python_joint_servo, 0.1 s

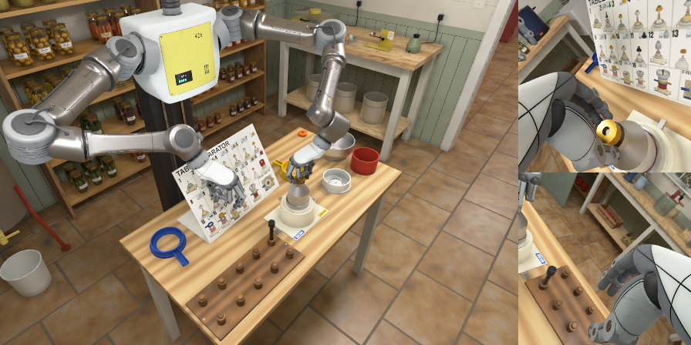R joints 47 75 -71 133 34 -52 61, 546 -233 281, 0 0 -100, 90 43 1, 48, tips 13 19 134, 25 83 135, 7 83 135, -11 43 71. L joints 80 44 -97 92 128 -46 -75, 576 90 189, 0 1 -100, 43 90 1, 37, tips 14 -24 134, 25 -76 135, 7 -77 135, -11 -44 66. Torso joints 871. Base. Camera 1124 -687 971, -54 56 -63, 72 69 -1
right.servo_j([0.829, 1.305, -1.235, 2.327, 0.601, -0.916, 1.061])
right.gripper.move(0.048)
right.move_thumb(0.013, 0.019, 0.134)
right.move_index(0.025, 0.083, 0.135)
right.move_middle(0.007, 0.083, 0.135)
right.move_ring(-0.011, 0.043, 0.071)
left.servo_j([1.393, 0.766, -1.695, 1.607, 2.231, -0.802, -1.307])
left.gripper.move(0.037)
left.move_thumb(0.014, -0.024, 0.134)
left.move_index(0.025, -0.076, 0.135)
left.move_middle(0.007, -0.077, 0.135)
left.move_ring(-0.011, -0.044, 0.066)
torso.move(0.871)
base.move(0.000, 0.000, 0.000)

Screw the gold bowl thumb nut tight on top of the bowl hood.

right.servo_j([0.829, 1.306, -1.235, 2.326, 0.603, -0.914, 1.060])
right.move_thumb(0.013, 0.018, 0.134)
right.move_middle(0.007, 0.084, 0.135)
right.move_ring(-0.010, 0.044, 0.070)
left.servo_j([1.508, 0.815, -1.912, 1.783, 2.140, -0.393, -0.888])
left.move_thumb(0.014, -0.025, 0.134)
left.move_index(0.026, -0.077, 0.135)
left.move_middle(0.007, -0.078, 0.135)
left.move_ring(-0.011, -0.043, 0.070)
